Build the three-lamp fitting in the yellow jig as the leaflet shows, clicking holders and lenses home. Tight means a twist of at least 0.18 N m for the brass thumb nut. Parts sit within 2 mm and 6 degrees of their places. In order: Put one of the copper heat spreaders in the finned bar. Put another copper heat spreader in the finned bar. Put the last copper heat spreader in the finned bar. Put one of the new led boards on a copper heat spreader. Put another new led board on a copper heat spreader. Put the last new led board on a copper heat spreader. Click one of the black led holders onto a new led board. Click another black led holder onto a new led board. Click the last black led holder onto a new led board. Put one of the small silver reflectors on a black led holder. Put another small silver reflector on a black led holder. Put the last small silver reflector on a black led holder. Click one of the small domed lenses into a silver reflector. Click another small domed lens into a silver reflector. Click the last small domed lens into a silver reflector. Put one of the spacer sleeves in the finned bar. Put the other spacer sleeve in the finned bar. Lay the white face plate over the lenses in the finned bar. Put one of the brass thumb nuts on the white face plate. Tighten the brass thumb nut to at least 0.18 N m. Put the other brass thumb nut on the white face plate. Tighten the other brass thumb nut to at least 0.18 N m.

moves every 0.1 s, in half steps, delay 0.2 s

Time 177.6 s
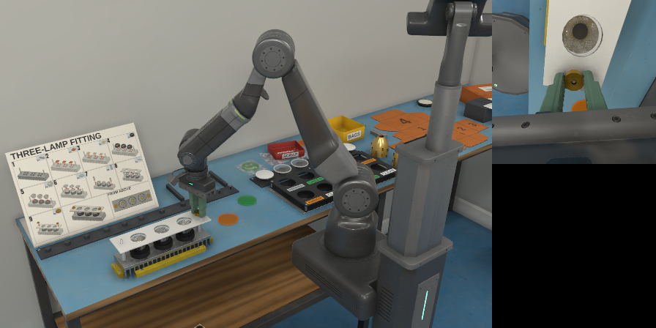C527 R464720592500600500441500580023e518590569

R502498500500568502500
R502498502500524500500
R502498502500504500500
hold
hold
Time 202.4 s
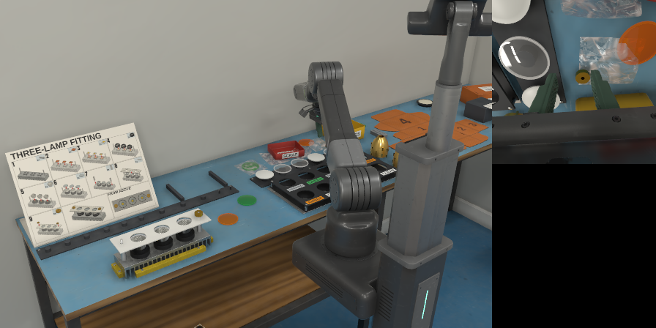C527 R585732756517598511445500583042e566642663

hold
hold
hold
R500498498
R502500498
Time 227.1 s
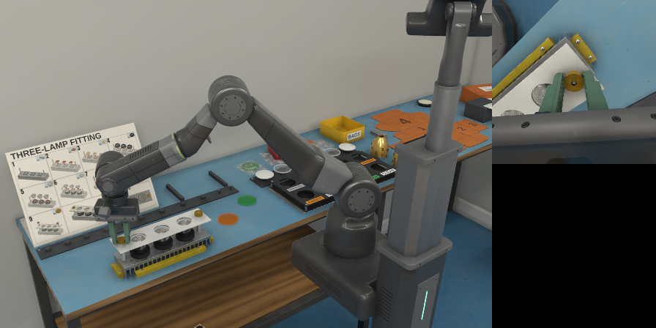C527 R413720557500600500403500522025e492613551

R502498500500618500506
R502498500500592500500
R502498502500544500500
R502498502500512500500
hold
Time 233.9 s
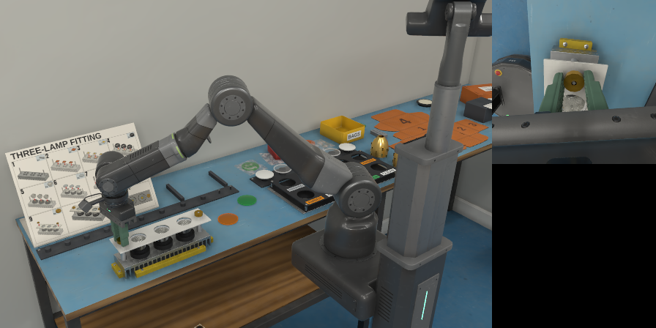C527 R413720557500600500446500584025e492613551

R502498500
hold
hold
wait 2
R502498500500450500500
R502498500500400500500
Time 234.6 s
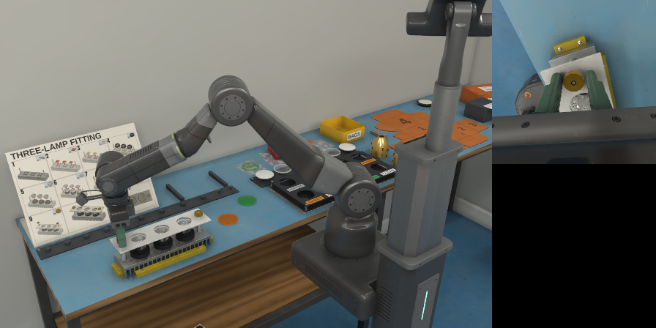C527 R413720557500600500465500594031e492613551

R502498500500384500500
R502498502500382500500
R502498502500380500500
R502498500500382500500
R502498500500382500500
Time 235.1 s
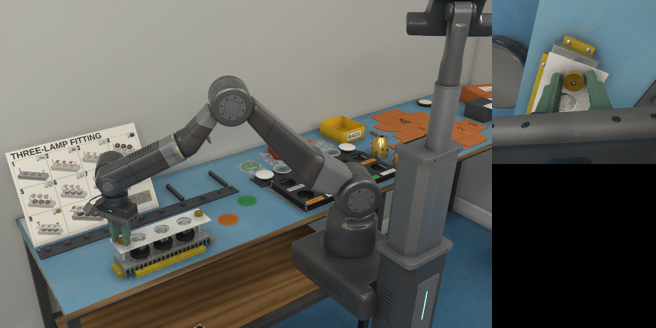C527 R413720557500600500404500528031e492613551

R502498500500380500500
R502498502500380500500
R504498501500382500500
R504498499500382500500
R502498500500382500500
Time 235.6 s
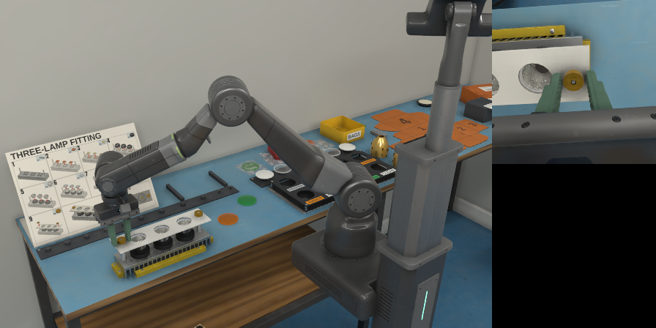C527 R413720557500600500442500419031e492613551

R502500500500382500500
R502500500500380500500
R502498500500380500500
R502498502500382500500
R502498502500382500500
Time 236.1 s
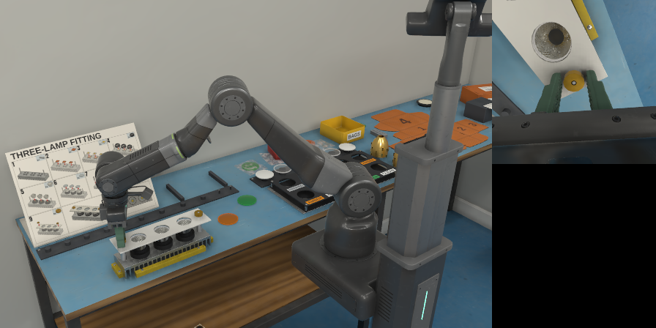C527 R413720557500600500539500408031e492613551

R502498500500382500500
R502498500500382500500
R502498500500380500500
R502498500500380500500
R502498500500382500500
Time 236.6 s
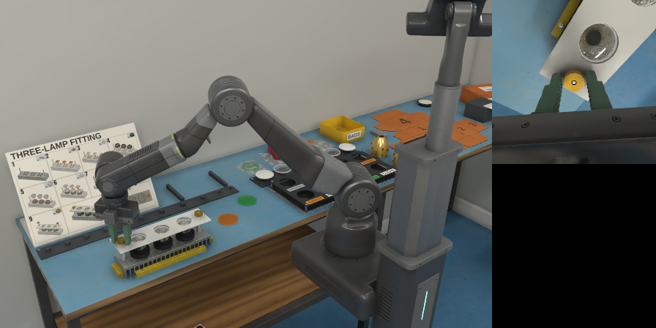C527 R413720557500600500600500494031e492613551

R502498502500382500500
R502498502500382500500
R502498500500382500500
R502498500498388500489
R502498500498430500500
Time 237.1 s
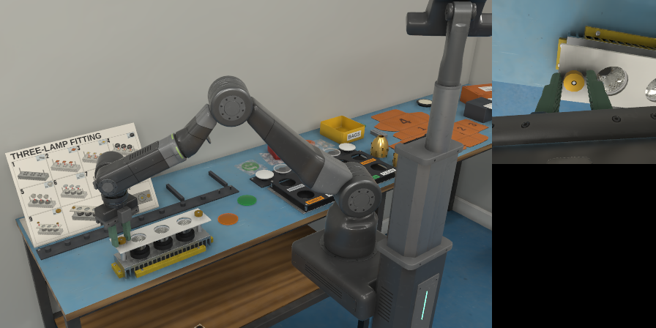C527 R413720557500600501538499592031e492613551

R502498502500476502500
hold
R502498500500500500500
R502498500500500500492
R502498500500508500500
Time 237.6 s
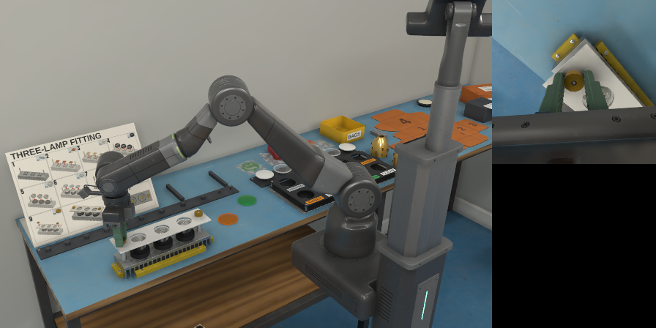C527 R413720557500600500508500600025e492613551

R502498500500550500500
R502498500500596500500
R502498500500616500500
R502498500500618500500
R502498500500618500500
R502498500500618500500
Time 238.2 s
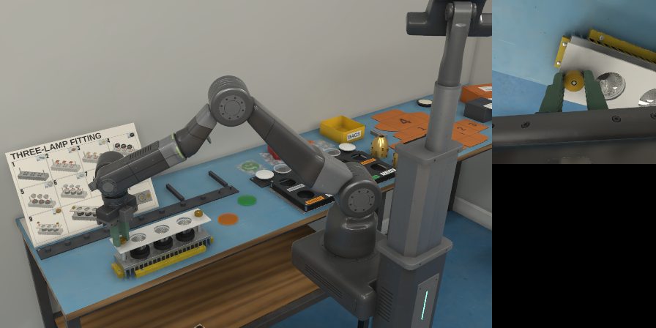C527 R413720557500600500578500562024e492613551

R502498500500620500500
R502498500500620500500
R502498500500618500500
R502498500500618500500
R502498500500620500500
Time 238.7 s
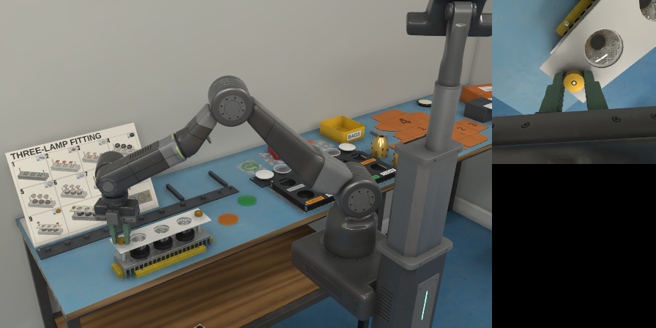C527 R413720557500600500594500467024e492613551

R502498500500620502500
R502498500500618502500
R502498500500618500500
R502498500500620500500
R502498500500620500500
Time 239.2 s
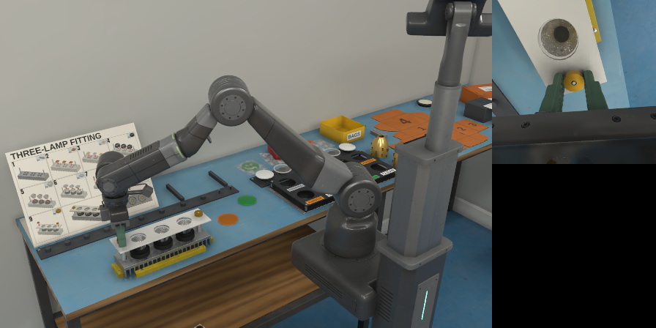C527 R413721557500600500511500401024e492613551

R502498500500618500500
R502498500500618500500
R502498500500620500500
R502498500500620500500
R502498502500620500500
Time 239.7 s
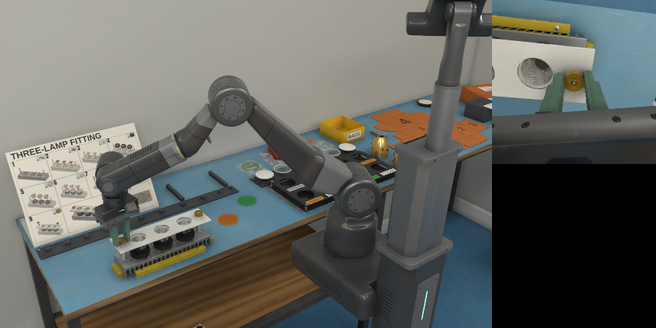C527 R413721557500600500410500457024e492613551

R502498502500618500500
R502498502500618500500
R502498500500620500510
R502498500500620500507
R502498500500610500500
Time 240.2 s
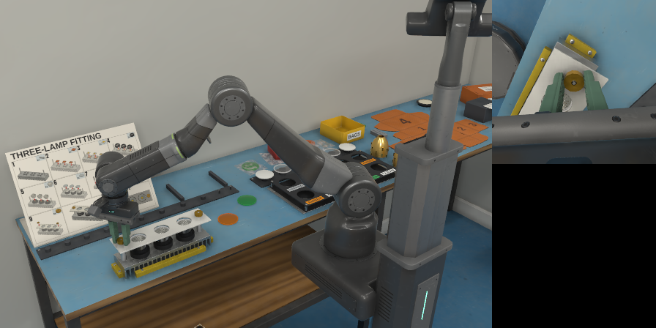C527 R413721557500600500422500563024e492613551

R502498502500568500500
R502498502500524500500
hold
hold
hold
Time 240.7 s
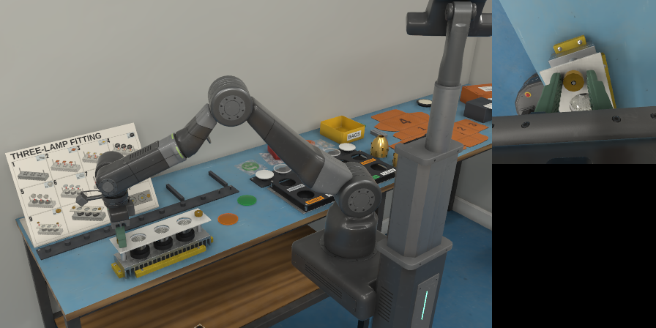C527 R413721557500600500465500594031e492613551

hold
R502498500500454500500
R502498500500410500500
R502500500500394500500
R502500500500392500500
R502498500500390500500
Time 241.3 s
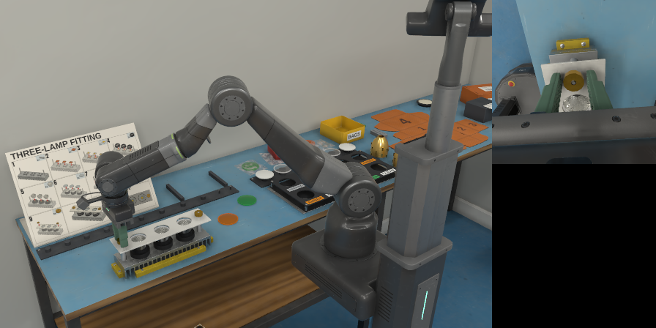C527 R413721557500600500429500570031e492613551

R502496500500390500500
R502498502500390500500
R502498502500392500500
R502498500500392500500
R502498500500390500500
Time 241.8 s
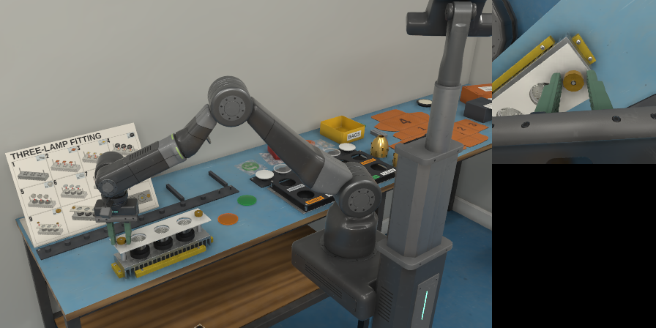C527 R413721557500600500403500475031e492613551

R502498500500390500500
R502498502500392500500
R502498502500392500500
R502498500500392500500
R502498500500392500500
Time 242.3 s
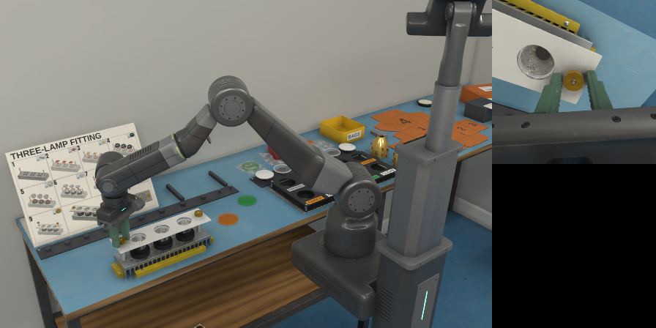C527 R413721557500600500472500404031e492613551

R502498500500390500500
R502498500500390500500
R504500499500392500500
R504500501500392500500
R502498502500390500500
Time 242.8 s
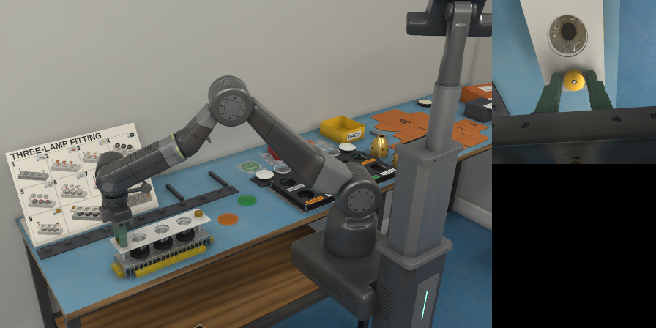C527 R413720557500600500568500427031e492613551

R502498500500390500500
R502498500500400500488
R502498500500438500500
R502498502500478500500
hold
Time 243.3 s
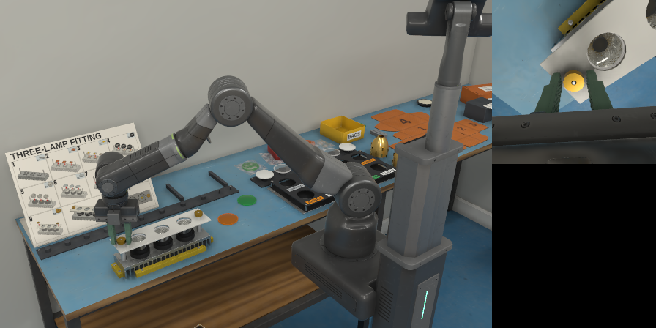C527 R413721557500600500599500516024e492613551

R502498500500508502500
R502498500500548502494
R502498500500590500500
R502498500500608500500
R502498500500612500500
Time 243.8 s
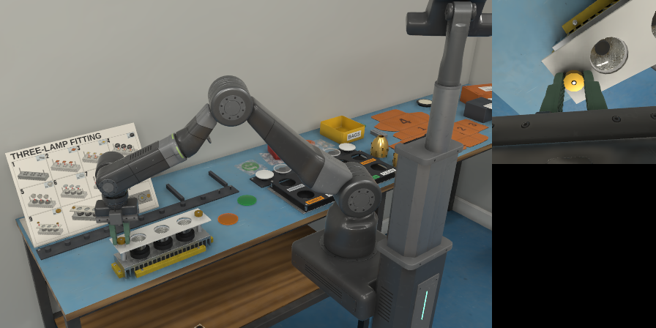C527 R413721557500600500600500493023e492613551

R502498500500614500500
R502498500500612500500
R502498502500612500500
R502498500500614500500
R502498500500614500500
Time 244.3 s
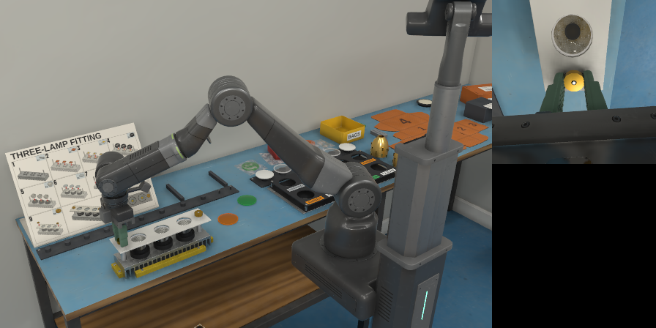C527 R413721557500600500543500410023e492613551

R502498500500612500500
R502498500500612500500
R502498500500612500500
R502498500500612500500
R502498500500614500500
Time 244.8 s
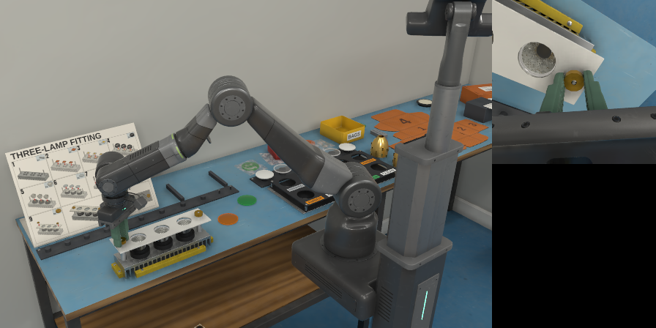C527 R413721557500600500433500425023e492613551

R502498500500614500500
R502498500500616500500
R502498500500616500490
R502498500500608500490
R502498502500568502490
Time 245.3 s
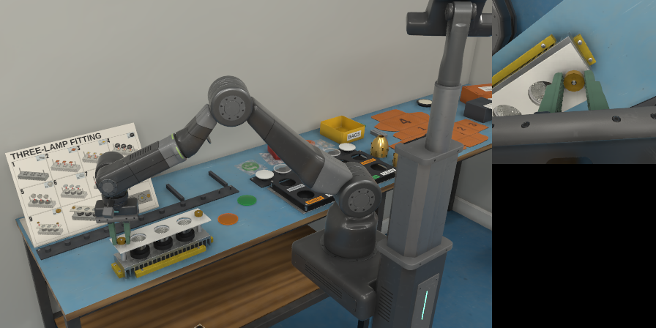C527 R413721557500600500402500522025e492613551

hold
R502498502500506500500
hold
R502498500500502500504
hold
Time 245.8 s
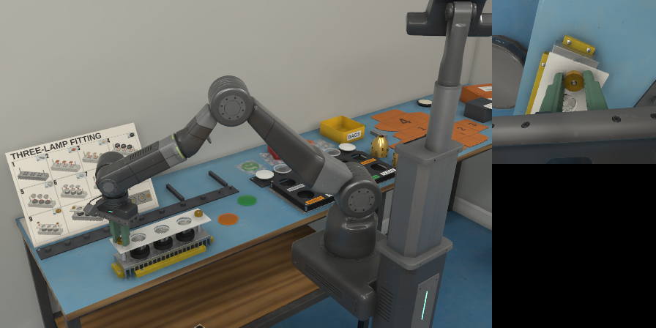C527 R413721557500600500413500549024e492613551

hold
R502498500500502500510
hold
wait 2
R504480501
R506450501
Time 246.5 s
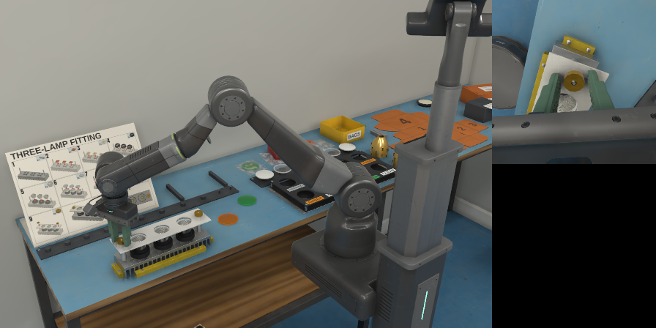C527 R413720557500600500413500550034e492613551

R531424503500498500526
R569412507500494500500
R586422507500494500500
R575448505500496500500
R548476503
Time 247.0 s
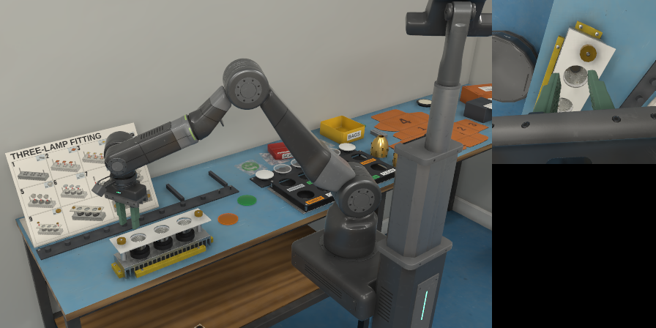C527 R425702558499600500412499547049e506599553

R521492501
hold
hold
hold
hold
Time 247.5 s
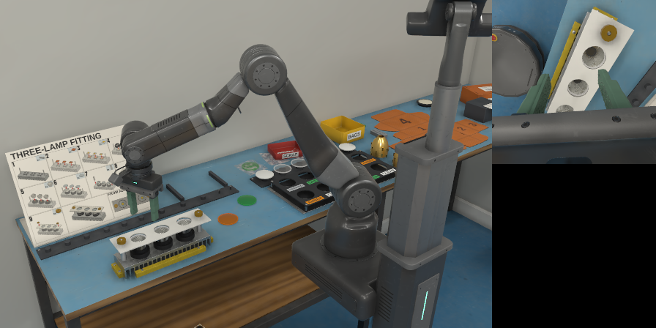C527 R431700558500600500411500546060e511595554

hold
hold
hold
hold
hold
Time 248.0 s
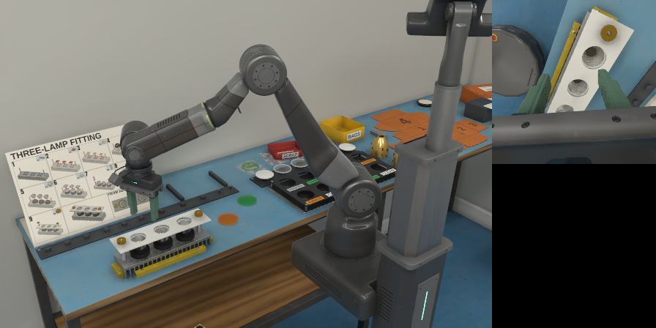C527 R431700558500600500411500546060e511595554

hold
hold
hold
hold
hold
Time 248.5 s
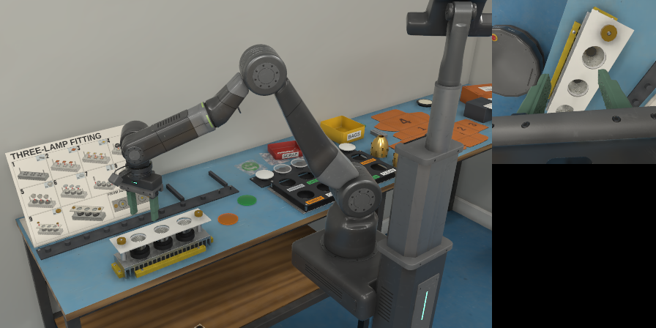C527 R431700558500600500411500546060e511595554

done
